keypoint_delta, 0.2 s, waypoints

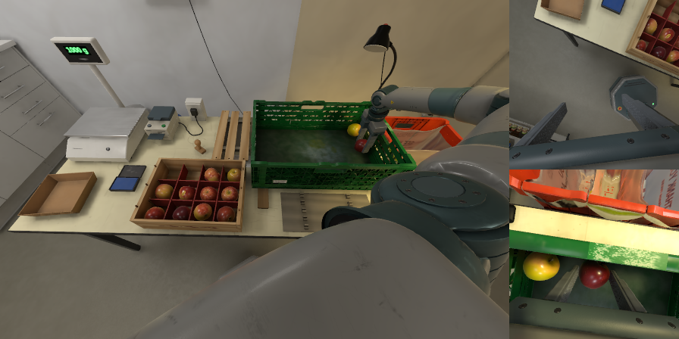R 538 618 592, 17 98 0, -2 0 -100, 70. L -541 334 -27, 0 100 0, 88 0 48, 128. Base. Head -29 55. Camera 683, 0 82 58, 100 0 0

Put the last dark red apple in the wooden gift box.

R499494500500500494500500506 L500500500500500500500500500 B500500500 E500499
